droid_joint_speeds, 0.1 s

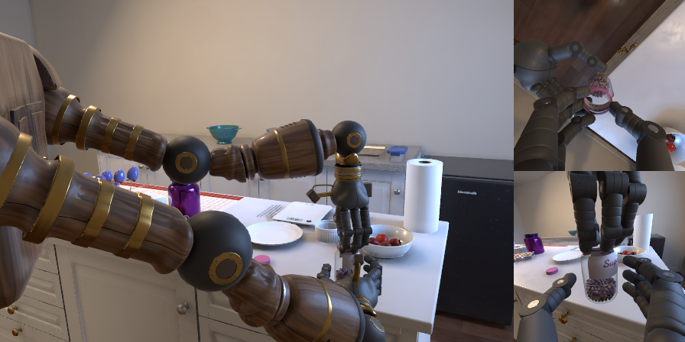R joints 53 -9 1 107 -63 -42, 718 88 105, 41 91 2, 91 -41 1, 70, tips 0 -44 145, 23 43 147, 0 43 147, -23 43 147. L joints 61 -10 38 -2 -99 -88, 730 109 162, 0 -5 -100, 11 99 -5, 34, tips 0 22 144, 23 -22 146, 0 -29 147, -23 -12 143. Torso joints 904. Camera 285 -648 540, 29 93 -24, 95 -31 -3

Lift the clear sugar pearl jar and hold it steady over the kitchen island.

[0.08, 0.00, -0.17, 0.06, -0.02, -0.10, 0.47, 0.000, 0.031, 0.001, 0.000, -0.030, 0.000, 0.000, -0.030, 0.000, 0.000, -0.030, 0.000, -0.10, -0.07, 0.18, -0.05, -0.08, 0.04, 0.85, 0.000, 0.000, 0.000, 0.000, 0.000, 0.000, 0.000, 0.000, 0.000, 0.000, 0.000, 0.000, 0.000]
